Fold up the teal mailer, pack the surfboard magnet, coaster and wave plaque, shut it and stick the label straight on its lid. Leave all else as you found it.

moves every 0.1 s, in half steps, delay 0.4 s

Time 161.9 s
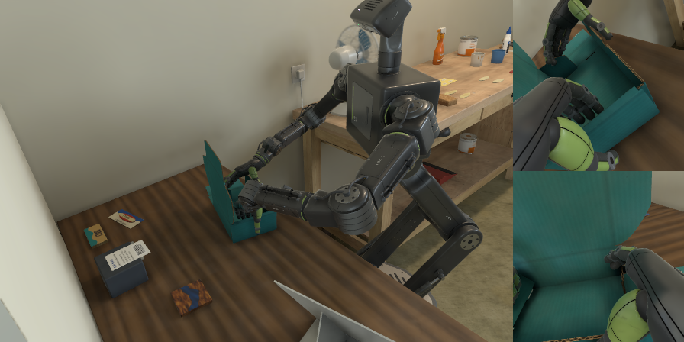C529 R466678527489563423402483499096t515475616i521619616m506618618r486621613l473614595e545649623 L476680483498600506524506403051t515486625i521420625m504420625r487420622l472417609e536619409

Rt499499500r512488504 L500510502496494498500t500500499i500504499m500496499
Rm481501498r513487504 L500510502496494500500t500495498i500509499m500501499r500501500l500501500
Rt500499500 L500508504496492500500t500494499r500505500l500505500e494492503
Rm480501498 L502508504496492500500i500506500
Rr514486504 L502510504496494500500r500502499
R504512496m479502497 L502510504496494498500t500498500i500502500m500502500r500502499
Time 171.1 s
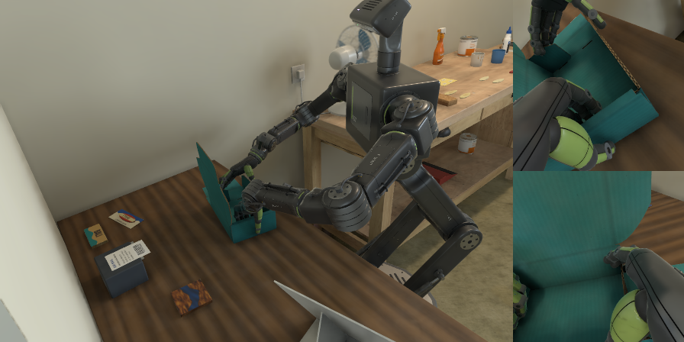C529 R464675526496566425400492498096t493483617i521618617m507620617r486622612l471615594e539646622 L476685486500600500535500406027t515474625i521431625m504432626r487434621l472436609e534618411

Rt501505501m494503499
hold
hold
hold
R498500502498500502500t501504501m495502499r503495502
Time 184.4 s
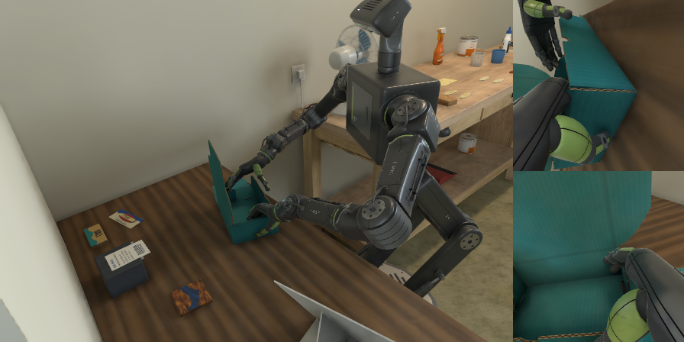C529 R472675526492564423401489501096t516477617i521617618m503614622r483638604l471614595e547650623 L478686480439579495518508402005t514461623i521441625m505442625r488440620l473441609e550622399

R506448505r501500501 Lt500523501i500479500m500484500r500481501l500482500
R502422520e480460530 Li500484500m500484500r500485501l501486500
R501414528e478448536 Lm500489501l500488500
R500440518 Lt501504500
R501478506
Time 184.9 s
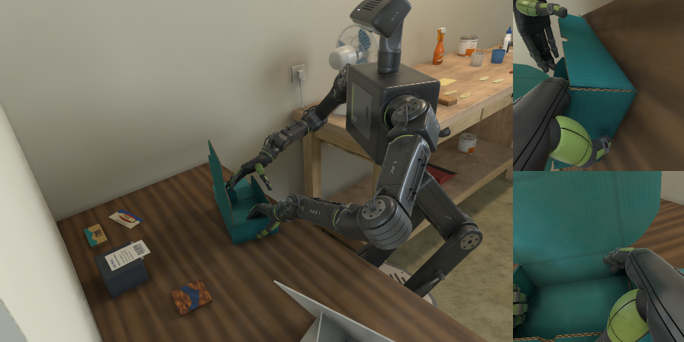C529 R474671523492563423401488501096t516477617i521617618m503614622r483638604l471614595e547652621 L479686479439579495518508402020t514469623i521433625m504434625r488432621l473433610e551622399

hold
hold
hold
Rt501501501i499498501m500493501r500498501
Rt501503503i497495503m500466498r500475514l501493505
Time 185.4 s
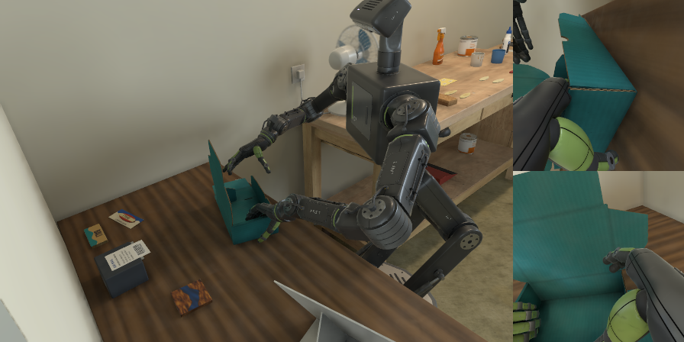C529 R474657527492564423401489501096t516477617i521617618m503614622r484639605l471614595e543643627 L479686479439579495518508402050t515486624i521420625m504420626r488420622l473418610e551622399

Rt500507505i495492505m501442480r503430510l503460512
Rt499509505i495491505m503442457r506409475l507431493
Rm503466460r505432450l506437465
Rm502488477l502466456
Rt500502501m500498493r501496481l502493474
Rm500499494r501499493l501500490
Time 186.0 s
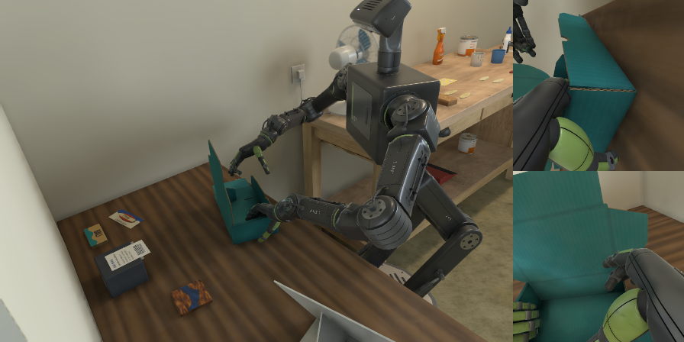C529 R474657527492563423401489501084t516483621i516610622m504556602r487568614l476573605e543643627 L479686479439579495518508402050t515486624i521420625m504420626r488420622l473418610e551622399

R502498502502496502500t500506501i500495501r500500496l501500496 L500494496
R506500517513482510500t500513501i500488501 L500452498
R508502533524466519500t500512502i500491501 L500404504
R511504542528458521500t500510503i500493501m500500499r500501498l500501498 L496388514503496492500
R513504544528456521500t500498499i500501499m500499500r500500499l500500499 L491404523504492480500
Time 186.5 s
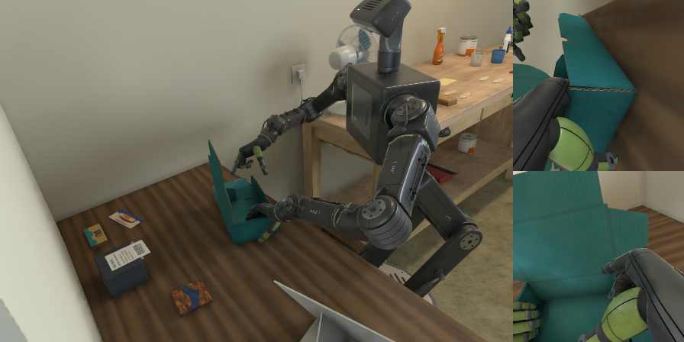C529 R474657527492564423401488500070t515488623i515602625m506544575r490540568l478539561e543643628 L479685479439579495518507402050t515486624i521420625m504420626r488420622l473418610e551622399

R511504544529456524500t500501500i500497500m500499500 L482444534508484465500
R509504541529456524500t500515502i501481500m500500498r500500498l501500498 L473482541510478453500
R512504540528456523500t500500499i500500499m500501500r500500501l501500500 L471500545510476449500
R516504540529454524500t500495498l500500501 L473506545510476449500
R518504538529454524500 L477522544512478451500e445502558
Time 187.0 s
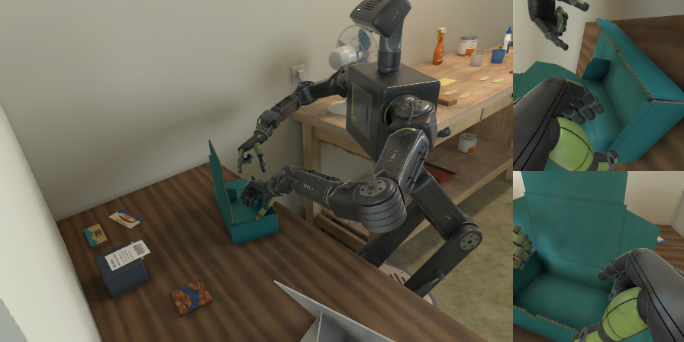C529 R476660538503581441412474460053t515499625i515592626m506543574r490540565l478539559e541623638 L477663483452587494525507404050t515486624i521420625m504420626r488420622l473418610e543607399

R518506536530454522500t500498499m500500501 L480540538511480457500
R516506536529454524500t500505501i500494501r500500499 L489564523505488472500
R516506538529454524500t500520501i501480500m500500497r500500497l501500498 L499580506
R518506538529456524500t500501499i500502500m500499500r500501500l501500500 L502568496
R518506536529456524500m500500501r500500501 L502544496
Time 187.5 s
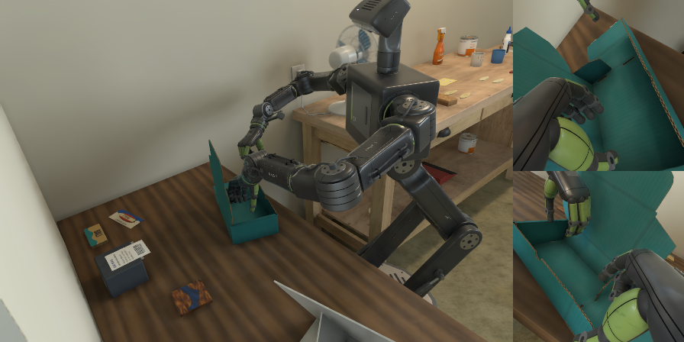C529 R479662549503593464439474425054t515499625i515591625m506544574r490540566l478539560e541616641 L471668494493600497545500411050t515486624i521420625m504420626r488420622l473418610e529606412

R516512536529456524500l500500501 L502520498
R514524536528458521500
R507550525520472514500
R499572512509486507500
R496564502
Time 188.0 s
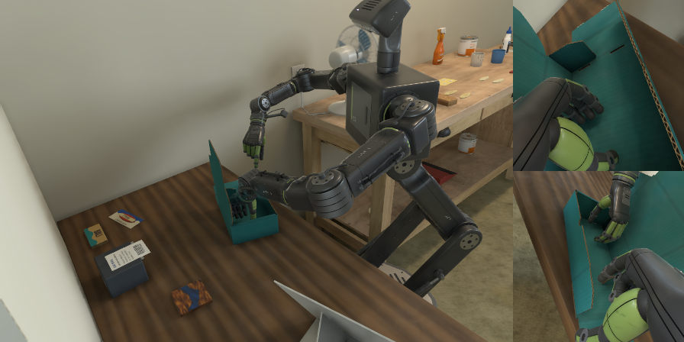C529 R482665561491599490480489403048t515504624i515590626m506543574r490540566l479539560e542613642 L471684496502600498548497412050t515486624i521420625m504420626r488420622l473418610e526615419

R498542500502498500500
R500518500502500500500
R502504498
hold
hold
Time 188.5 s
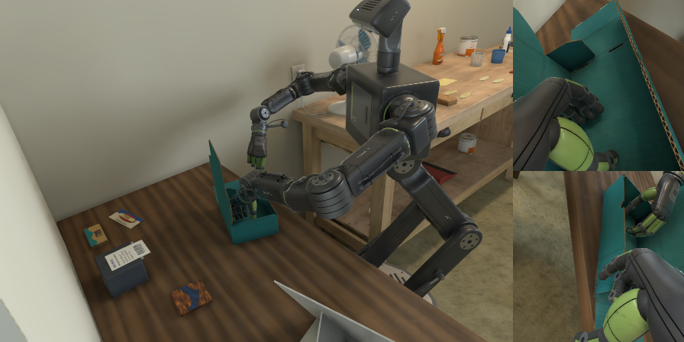C529 R482680566483599500498500400051t515502624i515592625m506544575r490540566l479539560e541617641 L470684496501600498548497412050t515486624i521420625m504420626r488420622l473418610e526615419

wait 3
L504498496
hold
L502498498
hold
hold
L502504498
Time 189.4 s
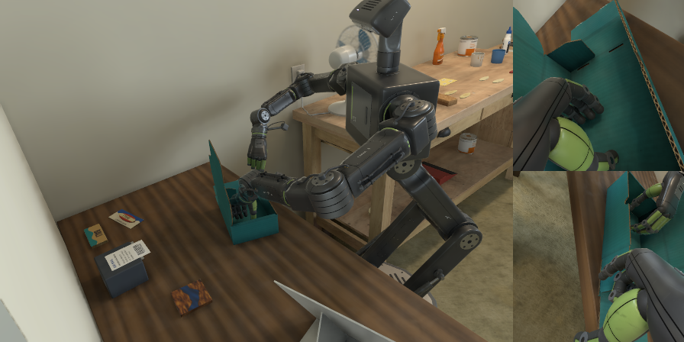C529 R482681566483599500498500400051t515502624i515592625m506544575r490540566l479539560e541618641 L471684496501600498548497412050t515486624i521420625m504420626r488420622l473418610e526615418

L502514498
L502522498
L502524498
L502522498
L505522494
L505526494m499497501
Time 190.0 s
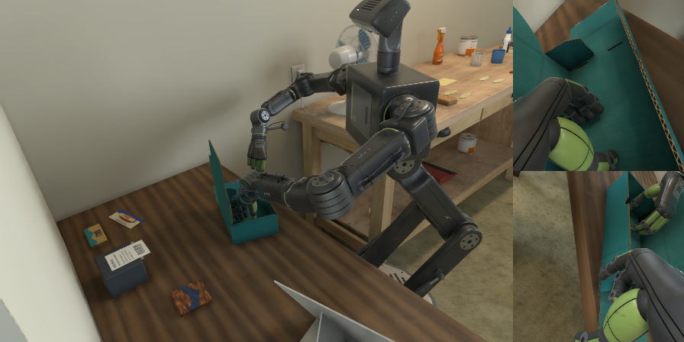C529 R482681566483599500498500400051t515502624i515592625m506544575r490540566l479539560e541618641 L471686496501600498548498412050t515486624i521420625m504420626r488420622l473418610e526617419

L505530494t500501500i500498501
Lm499496501
L507532493m499495501
Li500496501m499495501
Lt499499501m500495502
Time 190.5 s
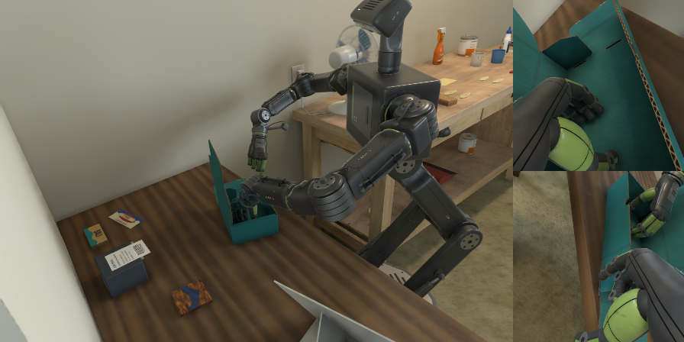C529 R482681566483598500498500400051t515502624i515592625m506544575r490540566l479539560e541618640 L470688497500600499548500412049t515486624i521422625m505423624r488420622l473418610e526618419

Li499495502m500495502
R490500499500506500500 Lm500495502
R474502497500516500500 L507536493i499494501
R460502493500522500500 Lm500495501
R455502489500526498500e476504485 Lt500499500i500493500
R456500483498524496500 Li500492500
R462498478499520492500
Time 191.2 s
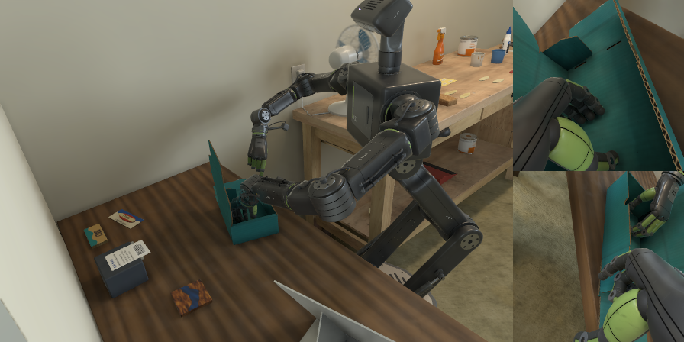C529 R482681566483598500497500400051t515502624i515592625m506544575r490540566l479539560e541618640 L470688497500600500548500412050t515487625i521423626m504421625r488420622l473418610e526618419

R469498474497518488500i499500500 Li500492500
R471498474496518485500
R475498471495518487500 Li499491501
R486498464497518492500 Lm500496502
R492498461497518492500
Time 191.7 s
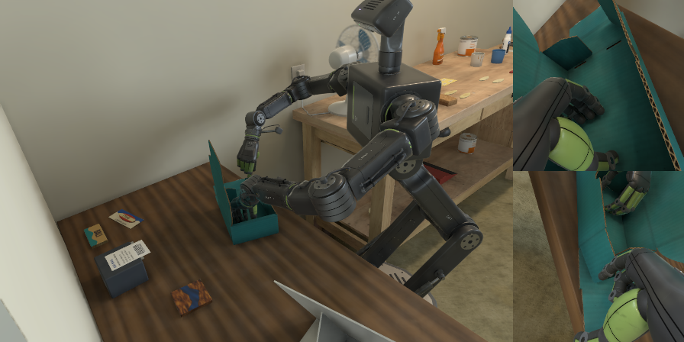C529 R472681563487599503476500403051t515502624i516592625m506544575r490540566l479539560e535620636 L470688497500600500548500412050t515486625i521422625m504420625r488420622l473418610e526618419

R495498459497518494500i500502500 Li499490501
R501498460498518496500 Li499490500
R509498459500520498500
R515498459500520498500 Lt499500500i499489500
R519498460500520500500 Li500491500
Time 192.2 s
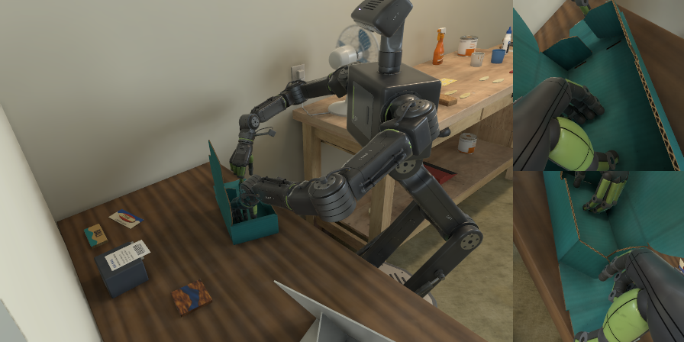C529 R468680554498600500460500408050t515502624i515591626m506544575r490540566l479539560e529623630 L470688497500600500548500412050t515486625i521422626m504420625r488420622l473418610e526618419

R525498459500520500500
R536498454500518500500i500501499 Lm500496502
R541498458500514500500 Li500492500
R542498471
R538500482i501501500
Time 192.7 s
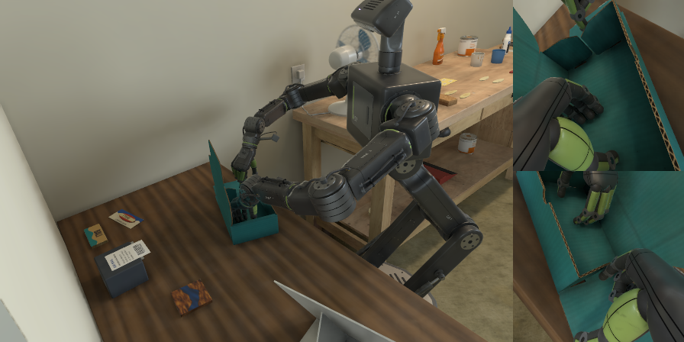C529 R472680542500600500442500418051t515502624i515592626m506544575r490540566l479539560e526627626 L470688497500600500548500412051t515486624i521420625m504420625r488420622l473418610e526618419

R537502490 L507536493t499496500i501500500m500500501
R529502495 Lt500491499i500504500m500502500
Lt500485498i500508499m500503499
R502502498i501499501 Li500508500m500503500
Ri501498501
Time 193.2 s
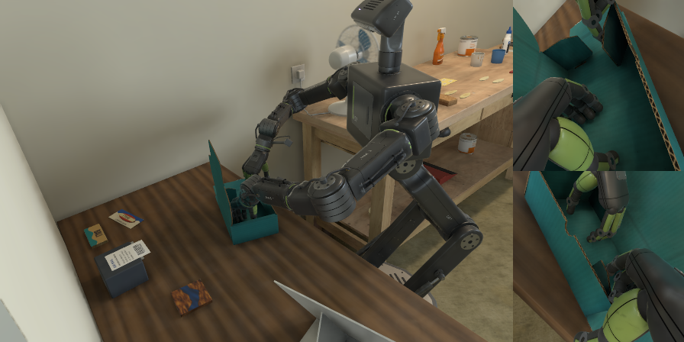C529 R482679535500600499436499423052t515502624i514593625m506544575r490540566l479539560e526630624 L470688497500600500548500412053t515487624i521416625m504420625r488420622l473418610e526618419

Ri500498501m500499500 Lt500492499i500507500
Ri500498500 Lt500498500i500506500m500499500
Ri500498500 Lt500501500i500505500
R498502502t500501500i500501500 Lt500503501i500503500
R468492512t501507495 Lt500504501m500498501
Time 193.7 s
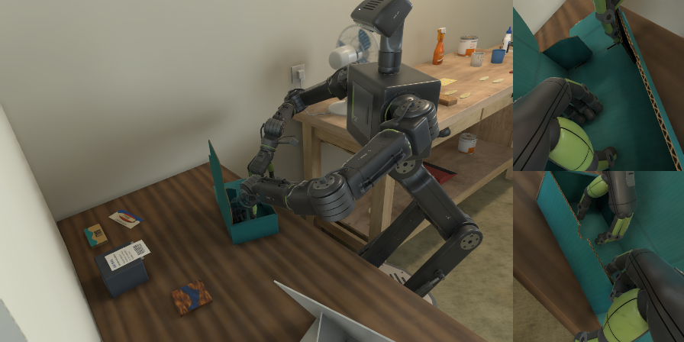C529 R486679534500600499436499423052t515502624i516593625m506544574r490540566l479539560e527631625 L470688497500600500548500412045t515480623i521418625m504423625r488420622l473418610e526618420

R433476526t501513486 L509536489
R430446532500494500500t500512484m500501500 Lt500505501
R452426533498484500500t500508488 Li500502501
R461452538496468500500t499502501i500489500m500500499r500500499l500500499 Lt500505501
R457496543496456500500t500501499i500497499m500499500r500501500l501500500
R448524548494450501500t500501497i500493491m500499500
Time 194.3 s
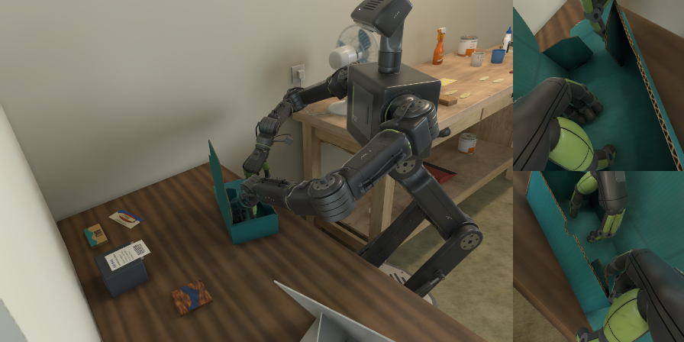C529 R477676538500600500436500423041t516513616i515594626m506543574r490540566l479539560e525626626 L470688497500600500548500412043t515479623i521418625m505423624r488420622l473418610e526619420

R446532546492446501500t500501496i500491482m500500501 Lt500506501
R448532546492446501500i501490484m500501500
R449530544492446503500t500505499i500494499m500501499r500500499l500500499
R451530545492448503500t501514497i501489503m500500497r500500497l500500498
R453530543494452503500t500499500i500501499m500500501r500499500l499500500
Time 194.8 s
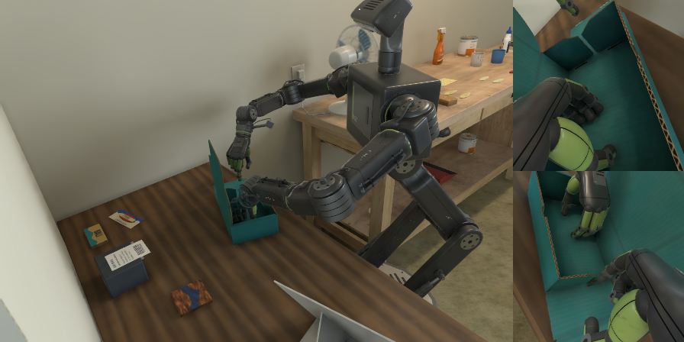C529 R466670548500600497463497407032t516517608i515587624m506543574r490540566l479539560e524622627 L470688497499600501548501412043t516479623i521419625m505423625r488420622l473418610e526619420

R459534538496460504500t500503499i501495494m500500499r500500499l500500499
R467540528498468502500t501508498i502490492m500500497r500501498l500501498
R476544519498478502500t502517495i504481489m500500497r500500497l501501497
R487542511500488502500t500492501i499507500m500500502r500500502l500500502
R497534506m500500502r500500502l500500502
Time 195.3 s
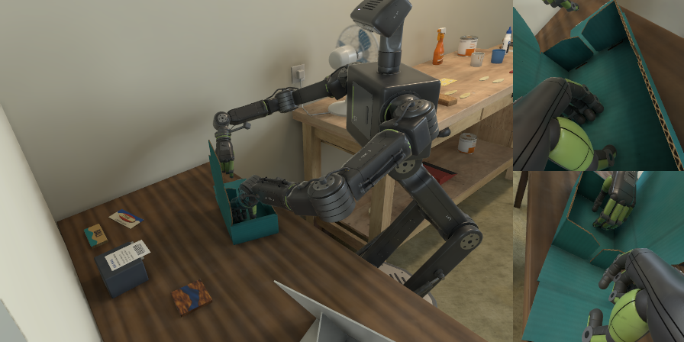C529 R453679560502599489510489401016t516526605i516571612m506543573r490540564l479539558e515626614 L470688497500600501548501412044t516480623i521419625m505423625r488420622l473418610e526619420

R500518502m500500502r500500502l500500502
Rm500500501r500500501l500500501
Ri500501500
Rm500500501
hold
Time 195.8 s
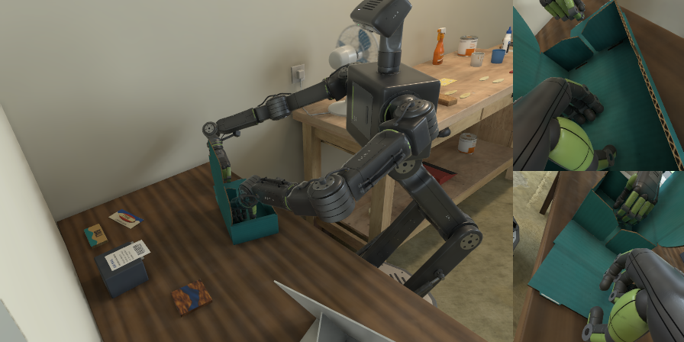C529 R448690565504599487528487405018t517524606i517571607m506544573r490540565l479539559e507626597 L470688497500600501548501412044t516480623i521419625m505423625r488420622l473418610e526619420

hold
hold
R498500498
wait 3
R500500498
R500506498
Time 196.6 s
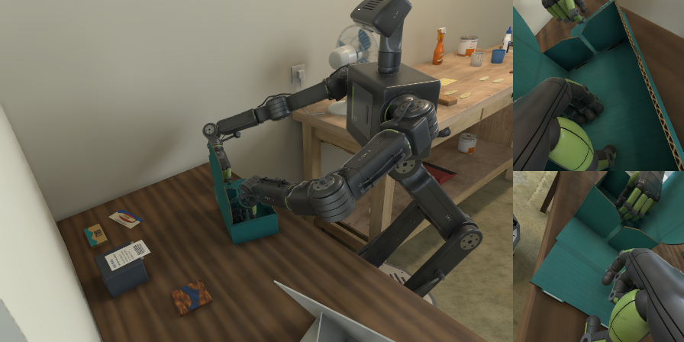C529 R448690565503599488527487405026t516518606i516576608m506543574r490540566l478539560e506626597 L470688497500600501548501412044t516480623i521419625m505423625r488420622l473418610e526619420

R502510500
R502510500
R502510500
R502510498
R502510498
R500510500
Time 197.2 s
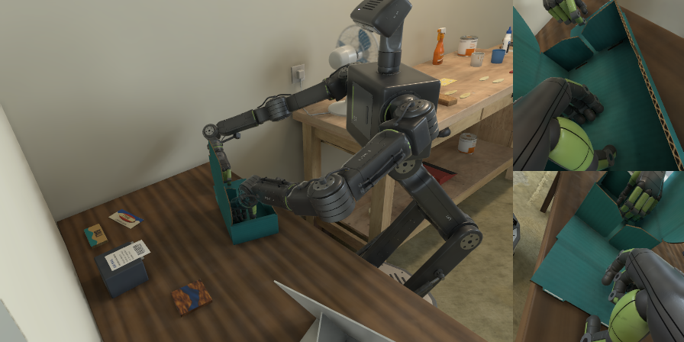C529 R448692565503599488528487405026t516518606i516576608m506543574r490540566l478539560e506627595 L470688497500600501548501412044t516480623i521419625m505423625r488420622l473418610e526619420

R500498498
hold
hold
hold
hold
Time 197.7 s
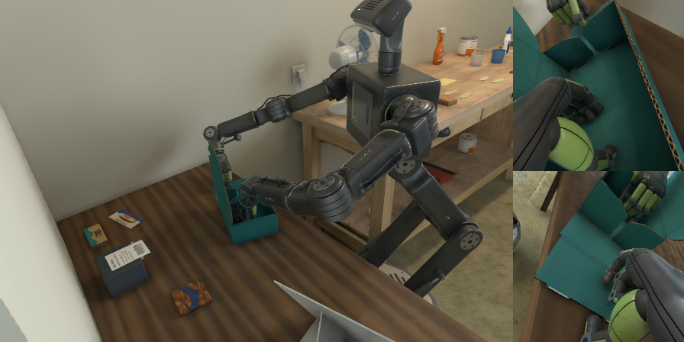C529 R448694565503599488527488405026t517519606i516576608m506543574r490540566l478539560e506627594 L470688497499600501548501412044t516480623i521419625m505423625r488420622l473418610e526619420

hold
hold
R500500500
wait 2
R500500496
R506500487
R511500477t500499501
R511500477
R508500479
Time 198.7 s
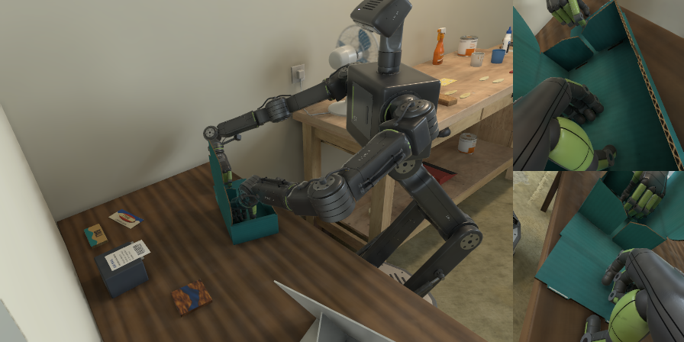C529 R448694565503599488527488405026t516518606i516576608m506543574r490540566l478539560e506627595 L470688497500600501548501412044t516480623i521419625m505423625r488420622l473418610e526619420

R506502485
Rt501503499
R503502488t501504498
hold
Rt501505498
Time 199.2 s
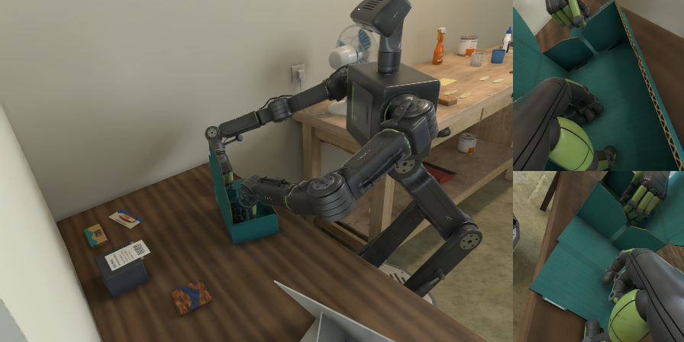C529 R450693563503599489527488404030t515515608i516576608m506543574r490540566l478539560e508629599 L470688498500600501548501412044t516481623i521420625m505423625r488420622l473418610e526619420

Rt501505498
Rt501505498 L512538487
R504496486t501506498
R504490486
R504480484
R506472483t501506497
R506468481
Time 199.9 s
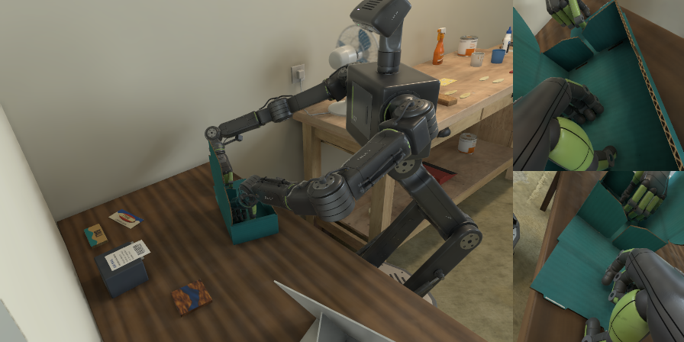C529 R449693563503599489527488404029t516516607i516576608m506543574r490540566l478539560e508629598 L470688498500600501548501412044t516481623i521420625m505423625r488420622l473418610e527619419

R506468481t501506496
R505468476
R507470475t500505497
R507474473
R507478475t500502499
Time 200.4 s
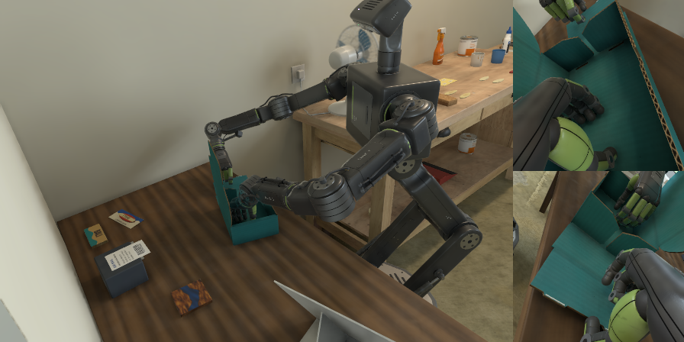C529 R450688562503599489527488404027t517518607i516576608m506543574r490540566l478539560e509628601 L470688497500600501548501412045t515482623i521421625m504423625r488420622l473418610e527619419

R506488481
Rt499500500
Rt499499500
R501502494t499498501
hold
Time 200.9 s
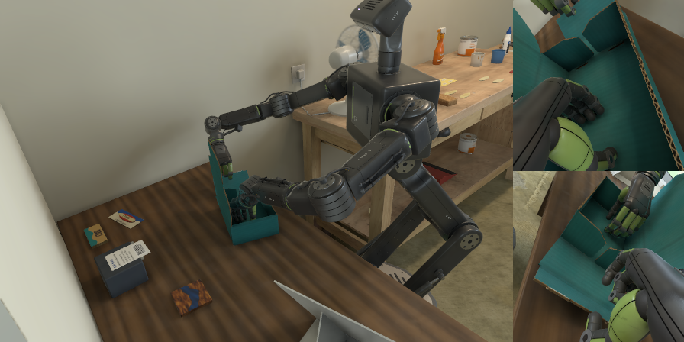C529 R451680558503599488527488405023t517522605i516576608m506543574r490540566l478539560e510626604 L470688497500600501548501412045t515482623i521421625m504423625r488420622l473418610e527619419

Rt499498501
hold
hold
R500492502496500498500
R497490508492500497500
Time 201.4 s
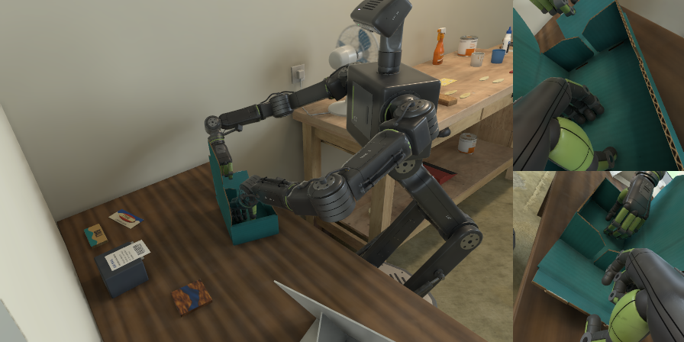C529 R451680557503599488527488405026t516519606i516576608m506543574r490540566l478539560e510626604 L470688497500600500548501412045t515482623i521421625m504423625r488420622l473418610e526619420

R491512523490500497500t501500500
R488540535488500497500
R491554529490500497500
R494556515494500499500
R498540496
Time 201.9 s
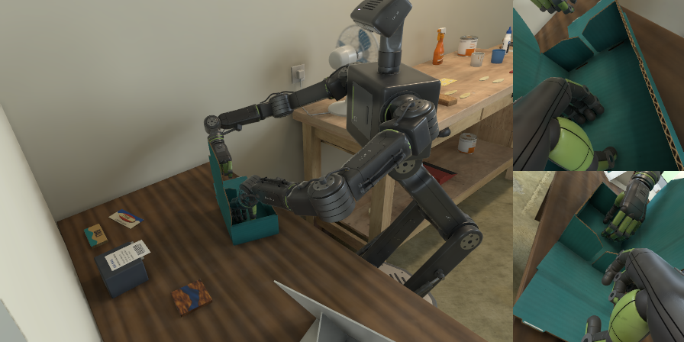C529 R451680559505598483527483405026t516518606i516576608m506543574r490540566l478539560e509626603 L470688497500600500548501412045t515482623i521421625m504423625r488420622l473418610e526619420

R505516476
R507490471
R509464473504500500500
R510440469506500501500
R510424463508500501500e511482544
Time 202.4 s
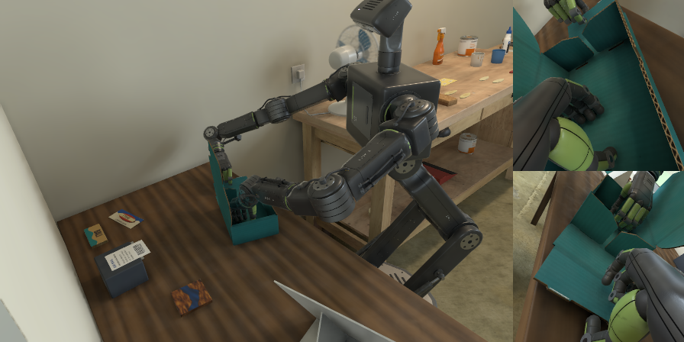C529 R450692562506597478527477406027t517518606i516576608m506543574r490540566l478539560e506627592 L470688497500600501548501412045t515482623i521421625m504423625r488420622l473418610e526619420

R513418453508500501500t499500500e504476533
R517420440508500503500e496476520
R520432428508500503500
R521442420506500501500
R524456410
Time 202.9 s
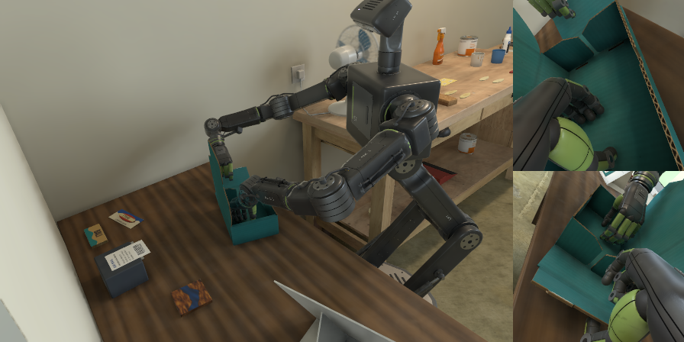C529 R452678554505598483527482405027t517518606i516576608m506543574r490540566l478539560e510628603 L470688497500600500548501412045t515482623i521421625m504423625r488420622l473418610e526619420

R525470404502500500500
R524484412496500500500
R518494428488500497500
R515512441483500494500
R514532447480500496500t501500500
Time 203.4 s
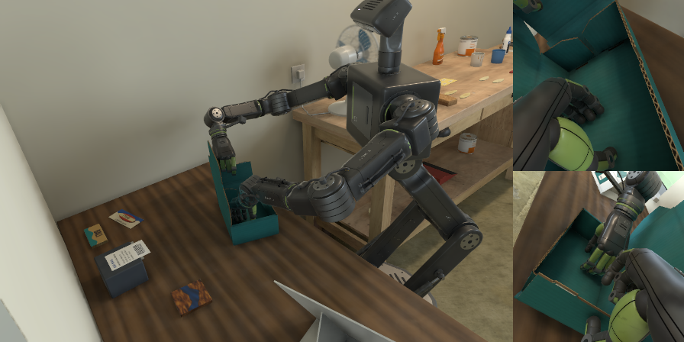C529 R458662533504599488527487405027t516518607i516576608m506543574r490540566l478539560e508624603 L470688497500600501548501412045t515482623i521421625m504423625r488420622l473418610e526619420

R513550459484500496500e508532481
R507560471490500497500
R504546482
R503524492
hold
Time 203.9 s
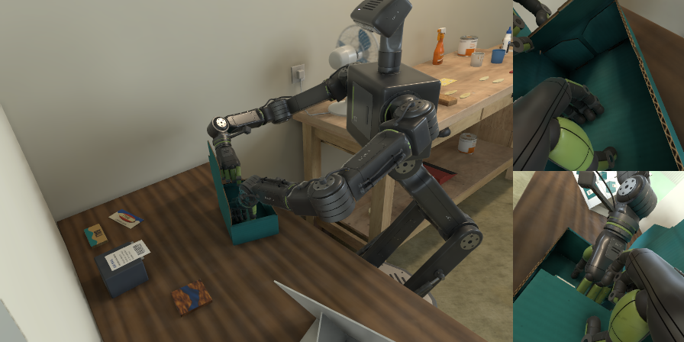C529 R464667514507597475527474407027t516518606i516576608m506543574r490540566l478539560e508630594 L470688497500600501548501412045t515482623i521421625m504423625r488420622l473418610e526619420

Rt500501500
hold
R497482508502500500500
R494450519504500500500
R490426531506500501500
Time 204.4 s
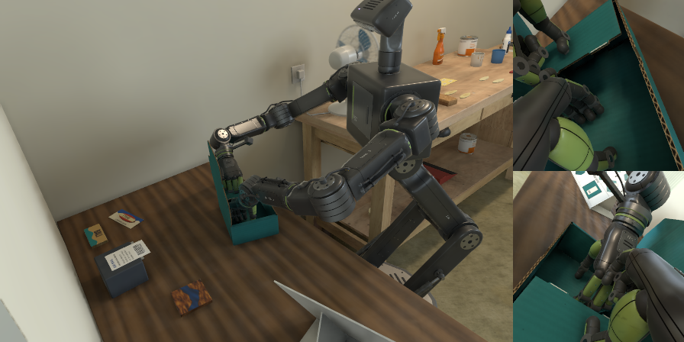C529 R464672512507596474526472408027t516517607i516576607m506543574r490540566l478539560e508633592 L470688497500600500548501412045t515482623i521421625m504423625r488420622l473418610e526618420

R490422537506500501500
R490432533506500503500
R493450523
R497470512504498500500
R498486504
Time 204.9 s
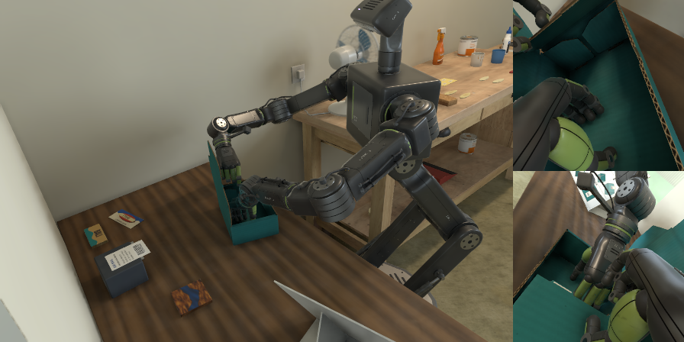C529 R463661517507597477527476407026t516518606i516576607m506543574r490540566l478539560e507629595 L470688497500600500548501412045t515482623i521421625m504423625r488420622l473418610e526618420

hold
hold
Rt500499500
Rt500497505i500504507m500500506r500499502
Rt501490513i500514515m499505524r499498515l501497507
